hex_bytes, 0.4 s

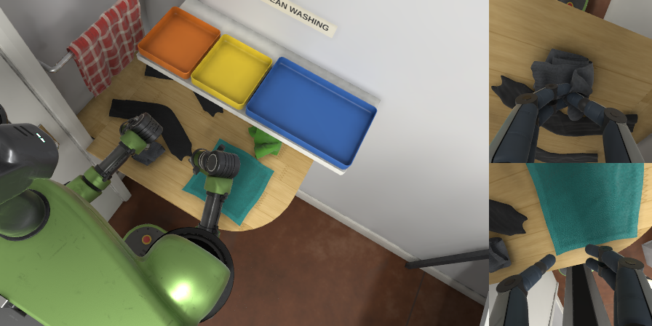R -12 1135 394, 0 100 0, 77 0 -64, 45, tips 0 -31 146, 12 30 147, -12 30 147. L -252 1213 534, 4 99 11, -95 1 31, 0, tips 0 4 140, 12 -8 144, -12 -8 144. Base. Camera 1284, 11 93 36, 99 -11 0

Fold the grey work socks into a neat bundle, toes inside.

800800800800800800A4E80080080080080080080080080080B7D0838800800800FFF800800800800800800800800800800800800
